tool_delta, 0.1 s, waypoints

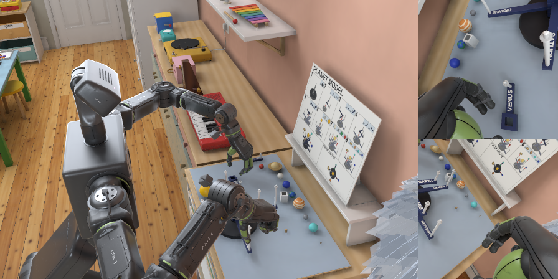R 80 785 761, 1 100 1, 78 -1 62, 43, tips 15 18 124, 23 76 126, 6 75 125, -10 40 66, -21 39 59. L 53 956 1270, -24 96 14, -82 -28 50, 40, tips 15 -19 124, 24 -74 126, 6 -74 125, -10 -41 66, -21 -39 60. Base. Camera 1802, -3 54 84, 100 5 0

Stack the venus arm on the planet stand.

R500500500500500500501t500498500i500500500m500500500l500500499 L504502501507485562500t500500500i500500500m500500500l500500500 B500500500
